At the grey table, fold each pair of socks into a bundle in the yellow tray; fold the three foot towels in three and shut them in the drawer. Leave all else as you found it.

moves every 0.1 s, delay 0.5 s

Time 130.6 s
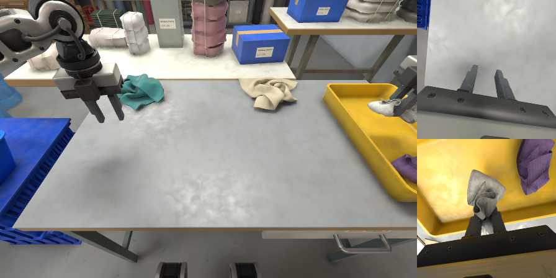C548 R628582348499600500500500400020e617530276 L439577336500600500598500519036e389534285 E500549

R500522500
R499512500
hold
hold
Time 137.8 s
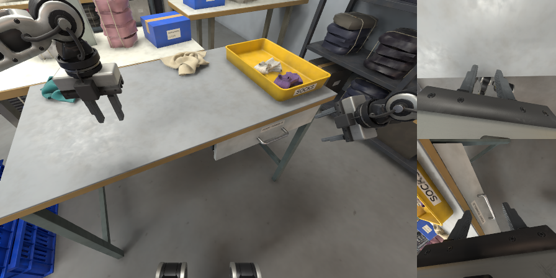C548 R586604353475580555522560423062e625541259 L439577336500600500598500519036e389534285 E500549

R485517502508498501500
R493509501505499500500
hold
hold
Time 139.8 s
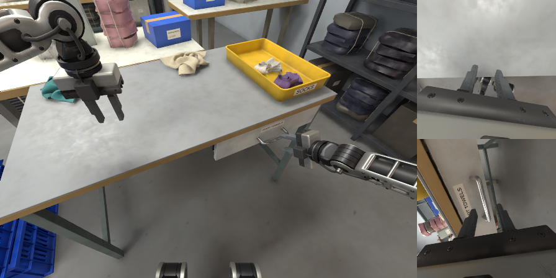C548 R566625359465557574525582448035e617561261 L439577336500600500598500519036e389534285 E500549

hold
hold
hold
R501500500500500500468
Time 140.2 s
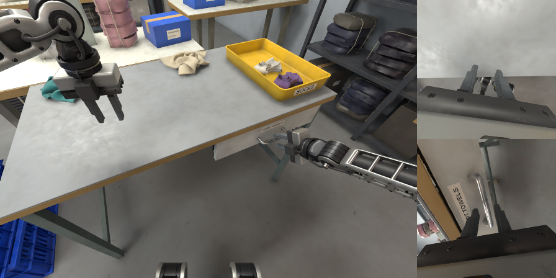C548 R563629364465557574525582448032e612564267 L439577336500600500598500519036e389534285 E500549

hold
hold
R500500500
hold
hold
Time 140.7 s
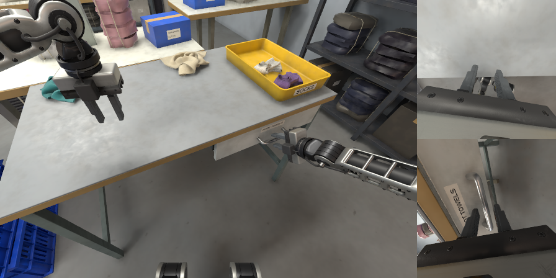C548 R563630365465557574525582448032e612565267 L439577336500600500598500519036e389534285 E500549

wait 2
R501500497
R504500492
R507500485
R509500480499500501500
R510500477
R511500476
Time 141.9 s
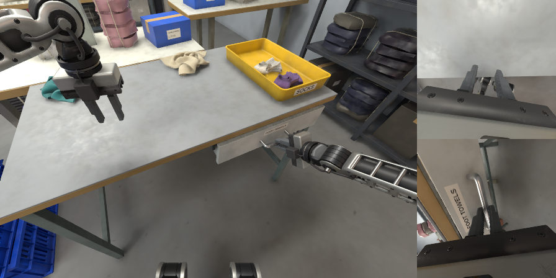C548 R565629360465557574525582449012e615565262 L439578336500600500598500519036e389534285 E500549

R510500477
R510500477
R510500478
R510500478
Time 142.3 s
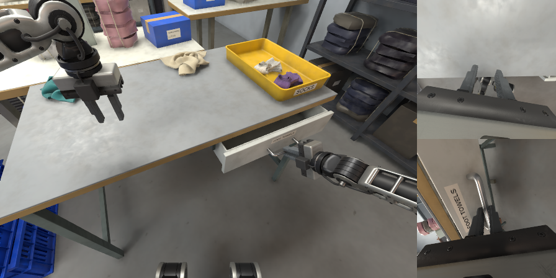C548 R571629349465557574525582449012e620563251 L439578336500600500598500519036e389534285 E500549

R510500477
R510500477
R508500480
R506500485
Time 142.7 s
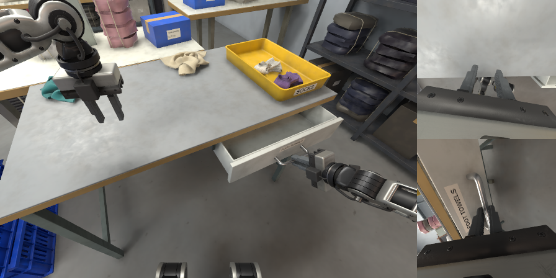C548 R575629339465557574525582449012e623560242 L439578336500600500598500519036e389534285 E500549

R504499490
hold
hold
hold
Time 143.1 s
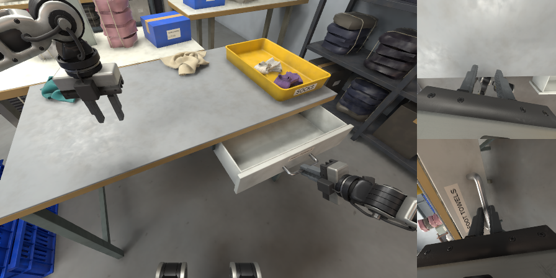C548 R580629330465557574525582449012e624558234 L439578336500600500598500519036e389534285 E500549

hold
hold
hold
Re499502497
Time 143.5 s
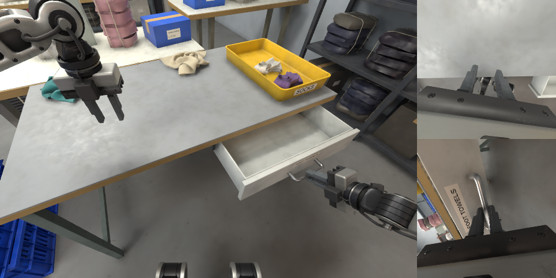C548 R581629327465557574525582449012e624557232 L439578336500600500598500519036e389534285 E500549

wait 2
Re498504496
hold
Re497506494
Re495509491
Re493512489
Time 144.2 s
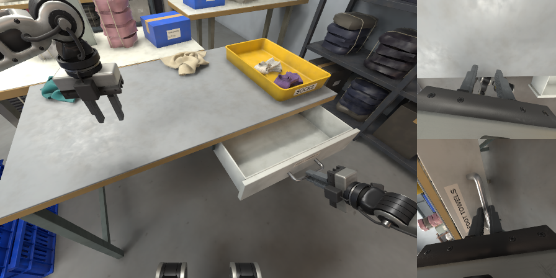C548 R581629327465557574525582448012e624558231 L439577336500600500598500519036e389534285 E500549

Re490516487
R500500498e491514488
R501499496
R501499494
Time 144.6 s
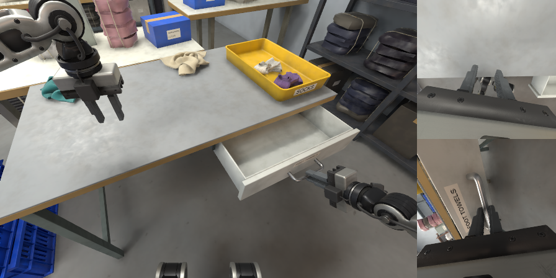C548 R581629326464558574525582448012e622561228 L439578336500600500598500519036e389534285 E500549

R502499494
R502499494
R502499493
R502499493
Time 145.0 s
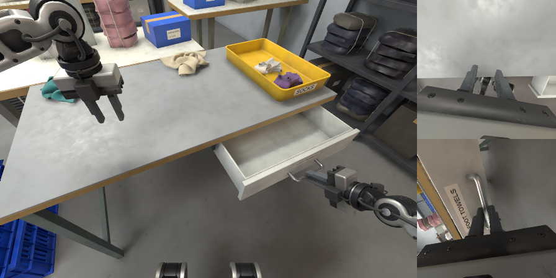C548 R581630326464558573525582448012e620565224 L439578336500600500598500519036e389534285 E500549

R502499493
R502499493
R502499493
R501499493e507486505
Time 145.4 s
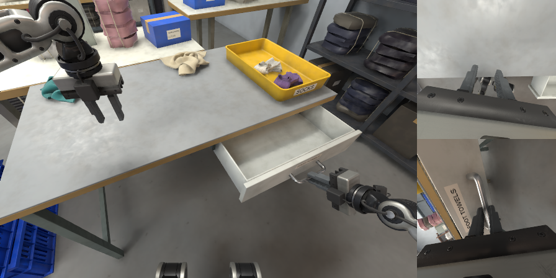C548 R582630324464558574525582448012e621564223 L439578336500600500598500519036e389534285 E500549

R501499493e510481510
R502499492e509479512
R503500492e507482511
R503499493e506484509
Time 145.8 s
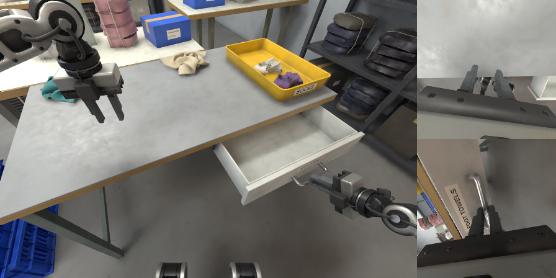C548 R583630322464557574525582448012e623559223 L439578336500600500598500519036e389534285 E500549

R502499493e505486508
R502499493e504487507
R502499493e503488505
R502499493
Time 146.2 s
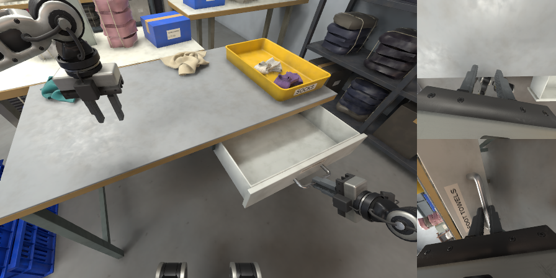C548 R584630320464557574525582449012e626552227 L439578336500600500598500519036e389534285 E500549

R502499493
R502499493
R502499492
R502499492
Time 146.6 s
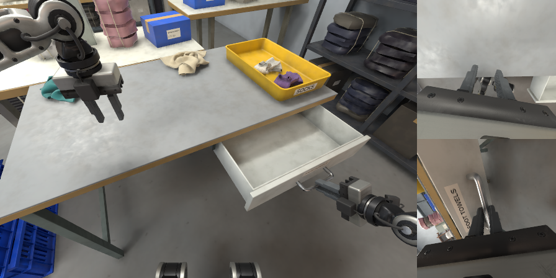C548 R585629317464557574525582449012e627548230 L439577336500600500598500519036e389534285 E500549

R502499493
R502499493
R502499493
R502499493
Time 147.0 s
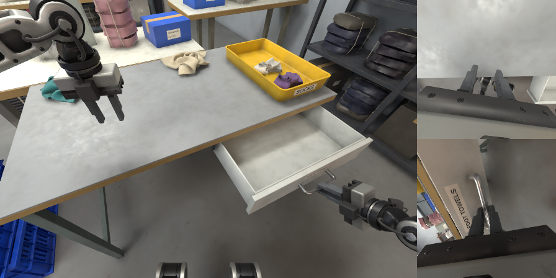C548 R587630315464557574525582449012e628545230 L439578336500600500598500519036e389534285 E500549

R502499493
R503499492
R503499492
R502499493
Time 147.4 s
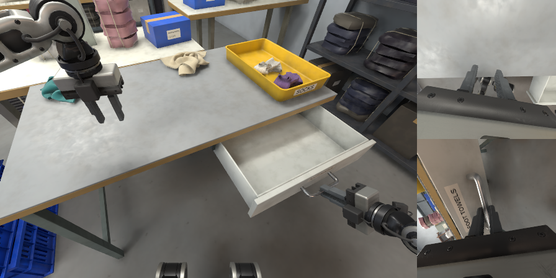C548 R587630313465557574525582449012e628543231 L439578336500600500598500519036e389534285 E500549

R502499494
R502499493
R503499493
R503499493
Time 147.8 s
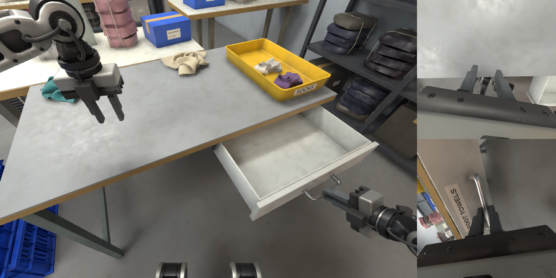C548 R589630310465557574525582449012e629540233 L439578336500600500598500519036e389534285 E500549

R503499493
R502499493
R502499493
R503499493
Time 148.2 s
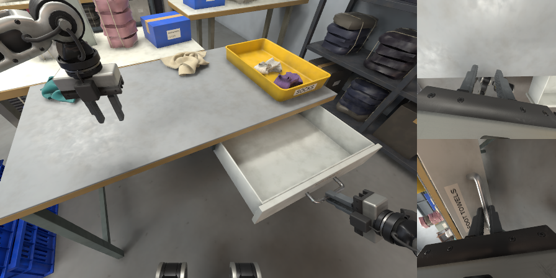C548 R590630309465557574525582449012e629538233 L439578336500600500598500519036e389534285 E500549

R503499493
R503499493
R503499493
R503499493
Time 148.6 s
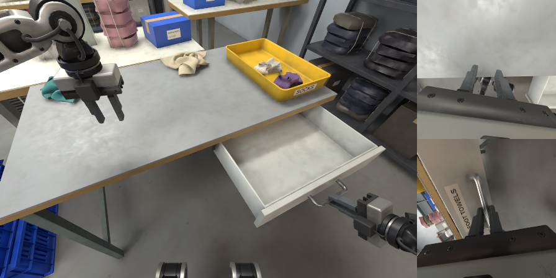C548 R591630306464557574525582449012e629535235 L439578336500600500598500519036e389534285 E500549

R503499493
R503499493
R503499493
R503499493
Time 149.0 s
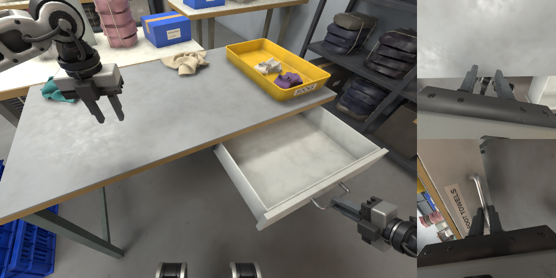C548 R592630304464557574525582449012e630534236 L439578336500600500598500519036e389534285 E500549

R503499493
R503499493
R503499493
R503499493
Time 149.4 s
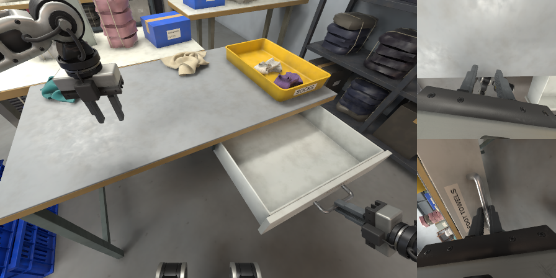C548 R593630301464557574525582449012e630532238 L439578336500600500598500519036e389534285 E500549

R503499493
R503499493
R503499493
R503499493
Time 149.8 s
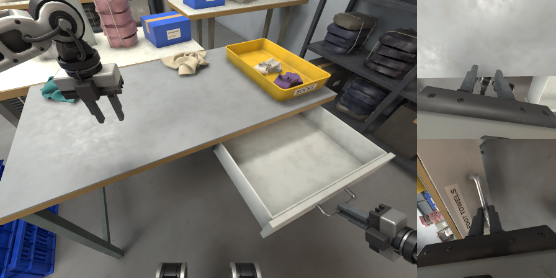C548 R594630299464557574525582449012e630531238 L439578336500600500598500519036e389534285 E500549

R503499493
R503498493
R503498492
R503498493
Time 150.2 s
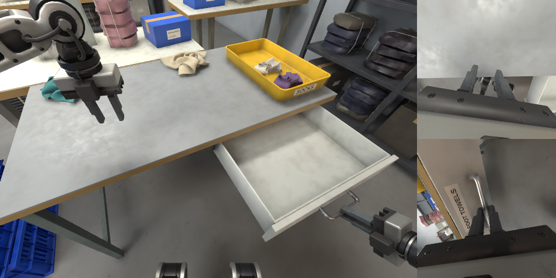C548 R595630297464557574525582449012e630530239 L439578336500600500598500519036e389534285 E500549

R502498493
hold
R501498497
hold
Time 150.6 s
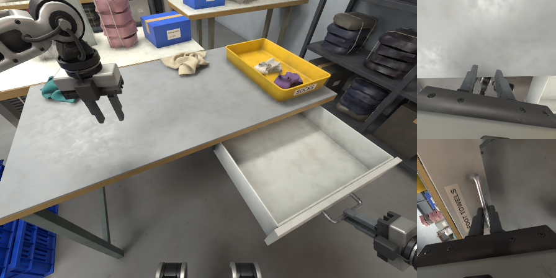C548 R596630295465557574525582448012e629529240 L439578336500600500598500519036e389534285 E500549

hold
hold
E512497
E536491
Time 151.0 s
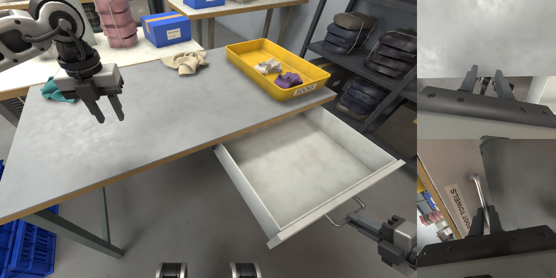C548 R597630293465557574525582448012e629528241 L439578336500600500598500519036e389534285 E500549

E568483
E600475
E626469
E642464
E647463
E640465
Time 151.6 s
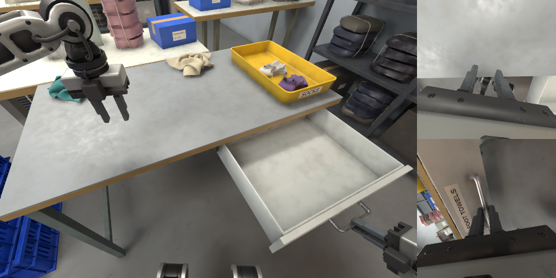C547 R602630284471557576521582446012e630528230 L448578340500600500599500511036e394535293 E505548

E621470
E593477
E558485
hold
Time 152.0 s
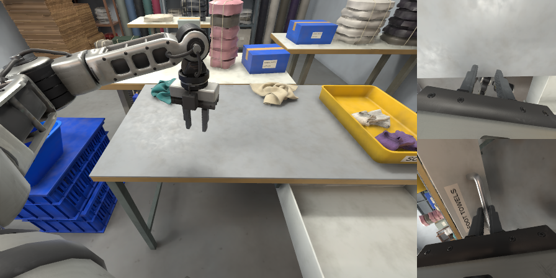C539 R614633222515557581490582443012e610531161 L511581350500600500591500458036e441537338 E536540

hold
hold
hold
hold
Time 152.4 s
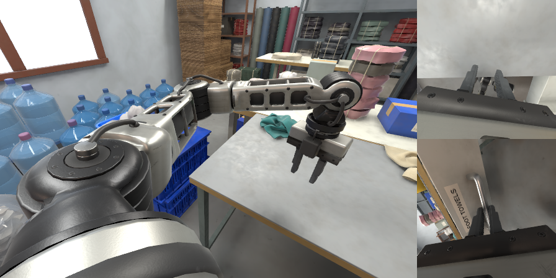C532 R596635166552557563464582455012e562534115 L568583328500600500559500419036e501540351 E565532

hold
hold
E492501
E474501
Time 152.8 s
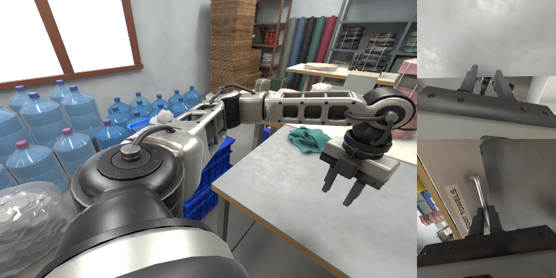C531 R592636160556557560461582458012e555534111 L575584323500600500553500415036e509540351 E569531

E450501
E424502
E399502
E376503
E357503
E342503
E331504
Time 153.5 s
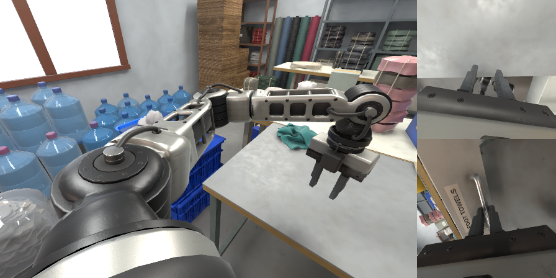C531 R600636173548557567467582453012e570534119 L562584332500600500564500423036e493540351 E561532

E326504
E325504
E330503
E340503
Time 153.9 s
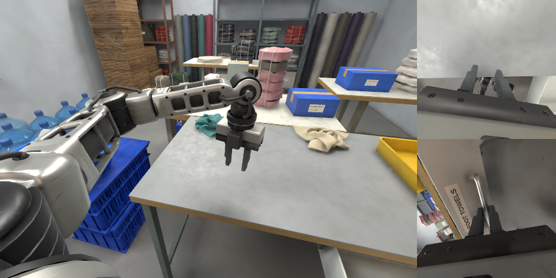C532 R615635223513557581491582443012e611534162 L509583349500600500591500459036e439540336 E535532

E354503
E373503
E395502
E421502
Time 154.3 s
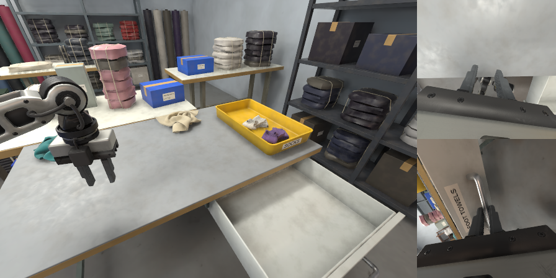C533 R588635303455557568532582452012e627533256 L425583323500600500594500533036e383539266 E492533

E449501
hold
hold
hold
